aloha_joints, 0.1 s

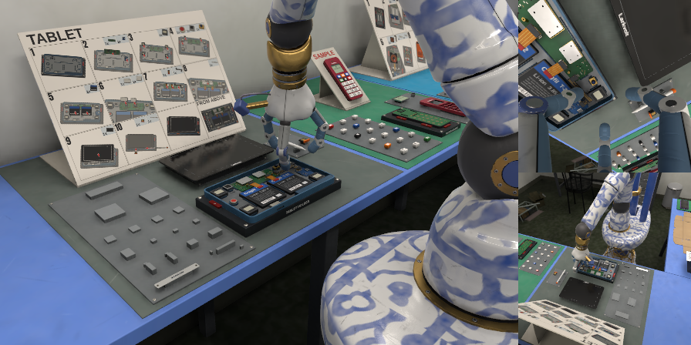R joints -23 29 -42 116 20 34 31, 487 -120 44, 12 -17 -98, 49 -84 21, 69, tips 0 -42 144, 37 21 144, -36 21 144. Torso joints 412. Base. Camera -84 497 419, 65 -61 -45, -68 -73 -1
[-0.407, 0.511, -0.727, 2.024, 0.342, 0.590, 0.541, 0.48, 0.000, -0.042, 0.144, 0.037, 0.021, 0.144, -0.036, 0.021, 0.144, 0.412, 0.000, 0.000, 0.000]

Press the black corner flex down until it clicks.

[-0.467, 0.473, -0.754, 2.040, 0.298, 0.609, 0.562, 0.36, 0.000, -0.032, 0.135, 0.027, 0.016, 0.133, -0.027, 0.016, 0.133, 0.412, 0.000, 0.000, 0.000]
